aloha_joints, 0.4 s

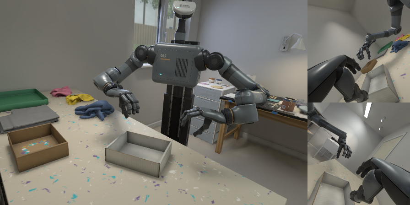R joints 14 44 -18 121 88 -49 -36, 527 -60 193, 21 53 -82, 29 77 57, 52, tips 17 13 124, 27 81 125, 6 81 125, -16 81 121. L joints -1 59 -2 114 126 -55 -68, 490 195 172, 21 -61 -77, -25 73 -64, 62, tips 16 -7 123, 27 -86 124, 6 -86 124, -16 -86 121. Torso joints 694. Base. Camera 1173 293 482, -89 -34 -31, -38 92 7
[-0.013, 1.028, -0.031, 1.982, 2.206, -0.958, -1.186, 0.65, 0.016, -0.007, 0.123, 0.027, -0.086, 0.124, 0.006, -0.086, 0.124, -0.016, -0.086, 0.121, 0.253, 0.763, -0.308, 2.111, 1.528, -0.860, -0.631, 0.54, 0.017, 0.013, 0.124, 0.027, 0.081, 0.125, 0.006, 0.081, 0.125, -0.016, 0.081, 0.121, 0.694, 0.000, 0.000, 0.000]

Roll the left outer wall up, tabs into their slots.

[-0.022, 1.031, -0.024, 1.991, 2.208, -0.956, -1.185, 0.65, 0.016, -0.007, 0.123, 0.027, -0.085, 0.124, 0.006, -0.085, 0.124, -0.016, -0.086, 0.121, 0.252, 0.765, -0.307, 2.118, 1.526, -0.861, -0.622, 0.54, 0.017, 0.012, 0.124, 0.026, 0.081, 0.125, 0.006, 0.081, 0.125, -0.015, 0.081, 0.121, 0.694, 0.000, 0.000, 0.000]
